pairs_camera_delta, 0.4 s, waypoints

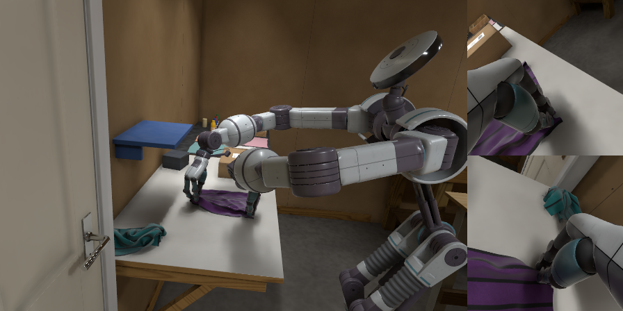R -164 176 1402, -7 95 31, -53 23 -82, 0, tips 21 46 155, 31 63 155, 5 58 153. L 71 233 1369, -8 95 30, -36 26 -90, 0, tips 21 -47 154, 30 -64 155, 6 -60 154. Base. Camera 1509, 7 -95 -32

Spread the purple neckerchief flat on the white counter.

R: position x=+1 y=-12 z=-2 rotation rx=+0.2 ry=-2.7 rz=-0.8 thumb thumb_x=+4 thumb_y=+36 thumb_z=-15 index index_x=-3 index_y=-22 index_z=-9 middle middle_x=+1 middle_y=-8 middle_z=-4 | L: position x=+3 y=-14 z=-2 rotation rx=+0.6 ry=-1.9 rz=-1.2 thumb thumb_x=+4 thumb_y=-33 thumb_z=-14 index index_x=-1 index_y=+22 index_z=-10 middle middle_x=+1 middle_y=+8 middle_z=-5 | base forward=+0 left=+0 turn_left=+0.0
